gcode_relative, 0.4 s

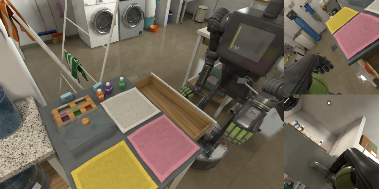R 280 -148 761, 97 1 -26, 26 1 97, 2, tips 15 37 123, 17 53 124, 5 54 125, -13 56 121, -28 53 109. L 452 205 965, 0 1 -100, -100 -1 0, 64, tips 15 -8 124, 21 -86 125, 4 -86 125, -12 -87 122, -27 -89 109. Base. Camera 982 231 1495, -48 -53 -70, -78 62 6

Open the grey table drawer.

T1 G91 G1 X-10.4 Y0.3 Z0.0 A0.0 B0.0 C0.0 S0.0
T2 G91 G1 X0.0 Y0.0 Z0.0 A0.0 B0.0 C0.0 S63.5
